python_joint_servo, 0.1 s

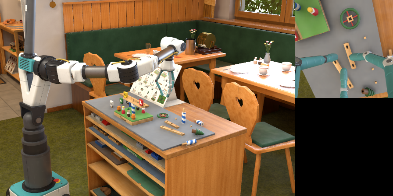R joints 106 66 -84 67 -92 106 -120, 580 -507 945, -4 2 -100, 51 -86 -4, 28, tips 0 -21 199, 17 10 199, -18 10 199. Torso joints 242. Base. Camera -987 -1862 1628, 68 66 -32, 69 -72 0
arm.servo_j([1.846, 1.160, -1.459, 1.168, -1.601, 1.845, -2.100])
arm.gripper.move(0.028)
arm.move_thumb(0.000, -0.021, 0.199)
arm.move_index(0.017, 0.010, 0.199)
arm.move_middle(-0.018, 0.010, 0.199)
torso.move(0.242)
base.move(0.000, 0.000, 0.000)

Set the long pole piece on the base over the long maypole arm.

arm.servo_j([1.820, 1.066, -1.463, 0.877, -1.664, 1.768, -1.876])
arm.move_thumb(0.000, -0.020, 0.199)
arm.move_middle(-0.017, 0.010, 0.199)
